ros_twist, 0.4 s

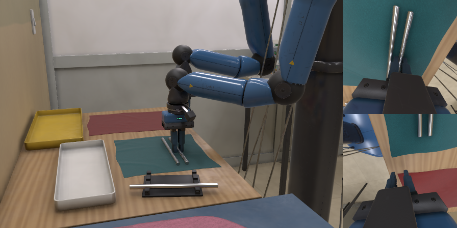R 299 -221 66, 0 0 -100, 100 -2 0, 22. L 373 -33 14, 0 0 -100, -100 2 0, 11. Base. Camera 658 983 434, -24 -93 -28, -97 26 -1

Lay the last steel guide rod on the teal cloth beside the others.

right_twist: {linear: {x: 0.000, y: 0.000, z: 0.000}, angular: {x: 0.00, y: 0.00, z: 0.00}}
right_gripper: {position: 0.022}
left_twist: {linear: {x: 0.000, y: 0.000, z: 0.000}, angular: {x: 0.00, y: 0.00, z: 0.00}}
left_gripper: {position: 0.026}
cmd_vel: {linear: {x: 0.000, y: 0.000}, angular: {z: 0.000}}
